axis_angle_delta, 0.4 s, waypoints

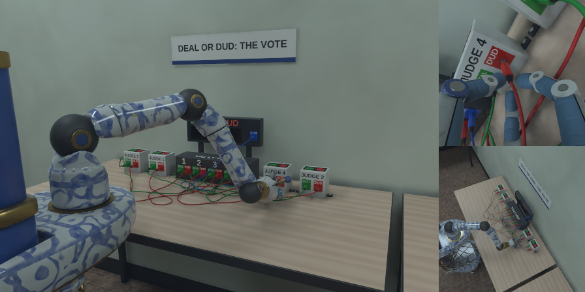R 674 -321 40, 97 -1 -26, -26 0 -97, 16, tips 0 -17 146, 13 8 145, -13 8 145. Base. Camera -574 -703 489, 88 43 -21, 43 -90 -2

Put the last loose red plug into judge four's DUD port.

position: 0.0 0.0 0.0; gripper: 1.0; thumb: 0.0 0.5 0.1; index: -0.2 -0.1 0.2; middle: 0.2 -0.2 0.2
base: 0.0 0.0 0.0
